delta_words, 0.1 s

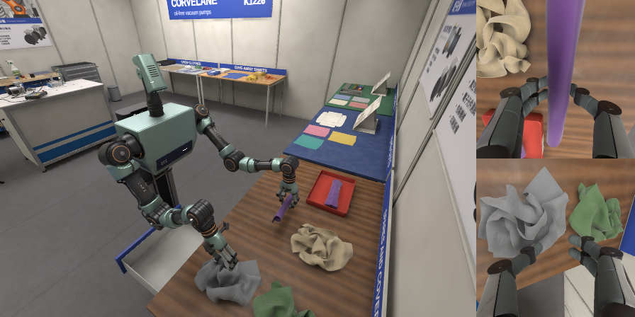R -56 758 451, 34 91 -22, 77 -40 -49, 40, tips 0 -29 146, 12 28 147, -12 28 146. L 242 789 782, 7 100 -4, -84 8 54, 25, tips 0 27 146, 12 -15 147, -12 -16 147. Base. Camera 1716, -1 55 84, 100 2 0

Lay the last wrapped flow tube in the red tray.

R right 0 close 1t500500500i500500500m500500500 L right 0 close 15t500484495i500513495m500512496 B503508500
